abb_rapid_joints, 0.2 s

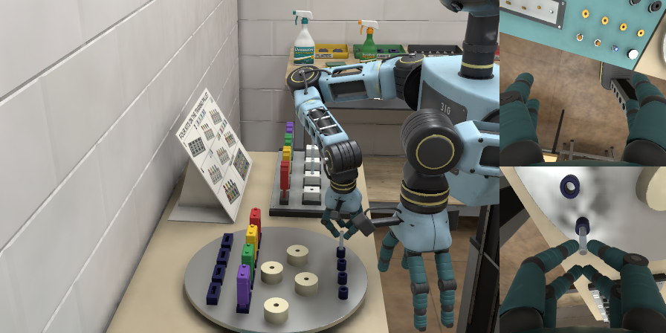R joints 78 38 -105 131 76 -91 126, 265 -131 92, -12 -21 -97, 87 -50 0, 8, tips 19 -12 131, 19 13 131, -19 7 132, -19 -7 132. L joints 25 109 -12 111 -69 96 -75, 358 443 338, 0 0 -100, 0 -100 0, 112, tips 19 66 131, 19 -66 131, -19 -66 131, -19 66 131. Torso joints 797. Base. Camera 688 1088 843, -14 -90 -42, -99 16 -2
T_ROB_R: MoveAbsJ [78.2,38.2,-105.5,131.1,75.8,-90.8,125.6], vmax, fine, tool0;
T_ROB_R: g_MoveTo 8.3;
T_ROB_R: Set_thumb [18.6,-11.8,131.3];
T_ROB_R: Set_index [18.6,12.7,130.8];
T_ROB_R: Set_middle [-18.6,6.8,131.5];
T_ROB_R: Set_ring [-18.6,-7.2,131.6];
T_ROB_L: MoveAbsJ [25.0,109.4,-12.5,110.5,-68.6,96.2,-74.6], vmax, fine, tool0;
T_ROB_L: g_MoveTo 111.7;
T_ROB_L: Set_thumb [18.6,66.1,131.0];
T_ROB_L: Set_index [18.6,-66.1,131.0];
T_ROB_L: Set_middle [-18.6,-66.1,131.0];
T_ROB_L: Set_ring [-18.6,66.1,131.0];
Set_torso [797.1];
Set_base [0.0,0.0,0.0];

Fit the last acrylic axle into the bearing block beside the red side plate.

T_ROB_R: g_MoveTo 0.0;
T_ROB_R: Set_thumb [18.6,0.0,126.7];
T_ROB_R: Set_index [18.6,-3.5,124.8];
T_ROB_R: Set_middle [-18.6,-5.2,124.3];
T_ROB_R: Set_ring [-18.6,5.4,124.4];
